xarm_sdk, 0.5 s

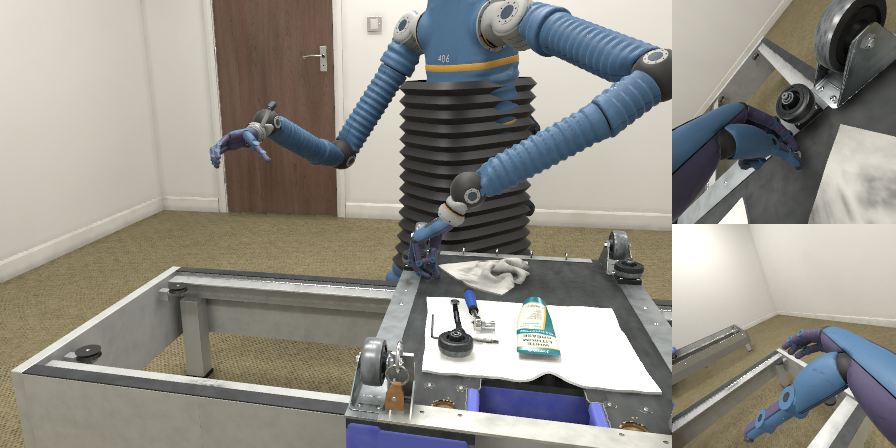R 841 -1 278, 25 85 -47, 97 -24 9, 116, tips 15 -27 139, 23 111 142, 6 111 142, -11 111 137. L 535 457 14, -5 6 -100, -71 70 8, 7, tips 14 -28 144, 23 -49 141, 7 -51 142, -9 -32 68. Camera 1417 1495 517, -49 -83 -27, -86 51 -2
right.set_servo_cartesian([841.0, -0.8, 278.3, 169.3, -61.3, 85.7])
right.set_gripper_position(850)
right.move_thumb(15.0, -27.0, 138.7)
right.move_index(23.0, 110.7, 142.2)
right.move_middle(6.1, 111.0, 142.1)
right.move_ring(-10.6, 111.5, 137.5)
left.set_servo_cartesian([535.5, 456.8, 14.1, 175.6, 0.1, -134.8])
left.set_gripper_position(48)
left.move_thumb(14.2, -28.3, 144.1)
left.move_index(23.5, -48.5, 141.2)
left.move_middle(6.6, -51.2, 141.7)
left.move_ring(-8.9, -31.8, 67.8)

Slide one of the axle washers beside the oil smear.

right.set_servo_cartesian([841.2, -1.0, 278.0, 169.2, -61.4, 85.7])
left.set_servo_cartesian([533.4, 457.9, 11.0, 178.9, 0.1, -134.7])
left.set_gripper_position(26)
left.move_thumb(14.7, -31.3, 144.2)
left.move_index(23.5, -49.2, 141.5)
left.move_middle(6.6, -50.2, 141.7)
left.move_ring(-8.9, -32.8, 66.2)
